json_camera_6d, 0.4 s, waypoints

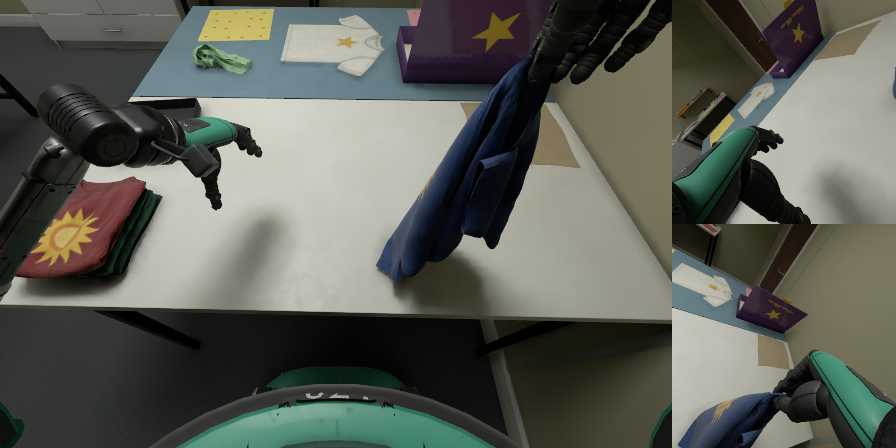R 172 -134 233, 6 45 89, 53 -77 36, 0, tips 15 38 125, 21 51 126, 2 48 126, -13 47 122, -28 49 109. L -168 -82 482, 4 47 88, -41 81 -41, 96, tips 15 13 123, 21 -106 124, 4 -106 126, -13 -107 121, -28 -103 103. Base. Head 0 51. Camera 1297, 0 -54 -84
{"right": {"position": [0.172, -0.134, 0.233], "rotation": [-0.847, -0.447, 0.288, 0.528, -0.771, 0.357], "gripper": 0.000, "thumb": [0.015, 0.038, 0.125], "index": [0.021, 0.051, 0.126], "middle": [0.002, 0.048, 0.126], "ring": [-0.013, 0.047, 0.122], "little": [-0.028, 0.049, 0.109]}, "left": {"position": [-0.168, -0.082, 0.482], "rotation": [0.911, 0.346, -0.226, -0.411, 0.815, -0.410], "gripper": 0.096, "thumb": [0.015, 0.013, 0.123], "index": [0.021, -0.106, 0.124], "middle": [0.004, -0.106, 0.126], "ring": [-0.013, -0.107, 0.121], "little": [-0.028, -0.103, 0.103]}, "base": [0.000, 0.000, 0.000], "head": [0.001, 0.892]}

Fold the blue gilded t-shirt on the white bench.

{"right": {"position": [0.163, -0.135, 0.285], "rotation": [-0.848, -0.450, 0.281, 0.529, -0.760, 0.378], "gripper": 0.000, "thumb": [0.019, 0.073, 0.109], "index": [0.019, 0.032, 0.117], "middle": [0.004, 0.039, 0.120], "ring": [-0.013, 0.047, 0.122], "little": [-0.028, 0.049, 0.109]}, "left": {"position": [-0.168, -0.083, 0.482], "rotation": [0.911, 0.346, -0.226, -0.411, 0.815, -0.410], "gripper": 0.096, "thumb": [0.015, 0.013, 0.123], "index": [0.021, -0.107, 0.124], "middle": [0.004, -0.106, 0.125], "ring": [-0.013, -0.107, 0.121], "little": [-0.029, -0.106, 0.101]}, "base": [0.000, 0.000, 0.000], "head": [0.001, 0.891]}
